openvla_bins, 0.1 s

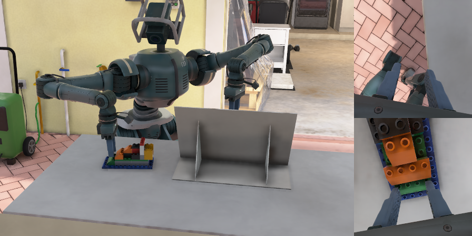R -250 128 1710, 6 94 33, -1 33 -94, 41. L 245 -21 1911, -1 94 33, -51 28 -81, 40. Base. Camera 737, 1 -94 -33

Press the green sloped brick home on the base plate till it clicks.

128 123 126 128 128 128 95 128 128 128 128 128 128 92 128 128 128
